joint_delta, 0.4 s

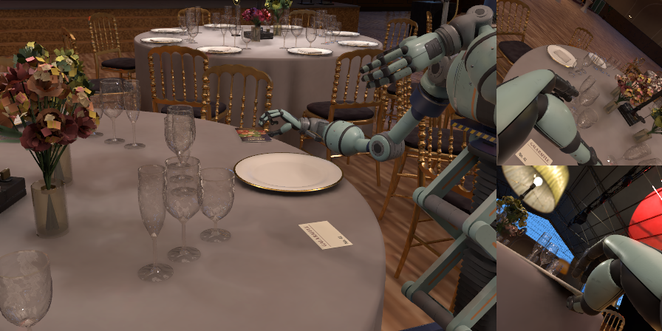R joints 10 28 71 63 102 -64 -94, 424 -739 768, 90 -15 -42, 41 -7 91, 29, tips 15 25 125, 24 69 125, 6 69 125, -10 40 66. L joints 84 36 -46 131 46 -103 140, 521 89 1149, 57 -70 -43, -73 -68 13, 96, tips 15 12 123, 21 -106 124, 4 -106 125, -13 -107 122. Torso joints 271. Camera 1178 1093 1344, -33 -88 -34, -94 35 2

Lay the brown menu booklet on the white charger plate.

R526512489458499501471501t500500500i500500500m500500500r500500500
